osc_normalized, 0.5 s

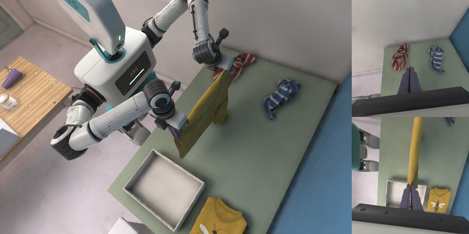R 462 -131 304, 1 0 -100, 100 -1 1, 3. L 465 248 306, 1 59 -81, 100 -1 0, 3. Base. Camera 770 -321 1004, -43 30 -85, 80 57 -20

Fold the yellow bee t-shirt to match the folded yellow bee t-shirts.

[-0.251, 0.000, -0.186, 0.000, 0.000, 0.000, 0.97, -0.251, -0.001, -0.186, 0.000, 0.000, 0.000, 1.00, 0.000, 0.000, 0.000]
